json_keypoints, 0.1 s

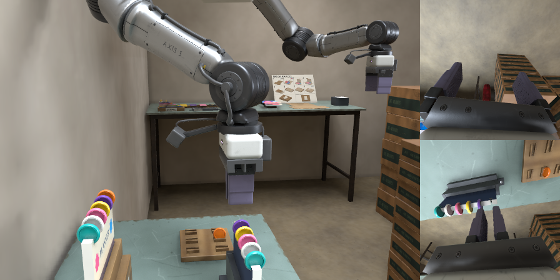R 48 -576 180, 0 0 -100, -18 98 0, 14. L 485 82 302, 0 0 -100, 0 100 0, 94. Base. Camera 50 -1130 387, -8 97 -21, 100 9 -1
{"right": {"points": [47.7, -575.6, 299.5, 51.3, -592.8, 179.6, 45.0, -559.1, 179.5]}, "left": {"points": [485.3, 82.2, 421.7, 485.2, 139.0, 301.6, 485.2, 25.0, 301.8]}, "base": [0.0, 0.0, 0.000]}

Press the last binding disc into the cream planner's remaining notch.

{"right": {"points": [35.5, -526.8, 292.5, 39.5, -546.2, 172.6, 32.3, -507.5, 172.5]}, "left": {"points": [485.0, 83.3, 421.9, 485.0, 140.3, 301.9, 485.0, 26.3, 301.9]}}
